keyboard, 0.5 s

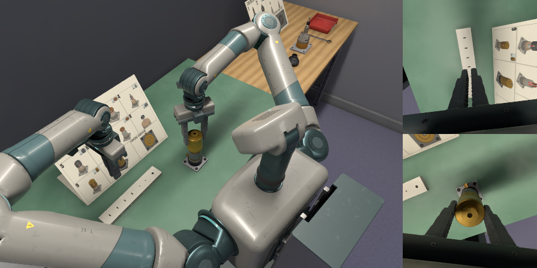R -19 796 694, 0 100 0, 91 0 40, 57. L -268 765 518, 0 100 0, -81 0 59, 7. Camera 1802, 1 74 67, 100 -1 0

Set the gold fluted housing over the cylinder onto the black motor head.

R> d1 f8 w1 x10
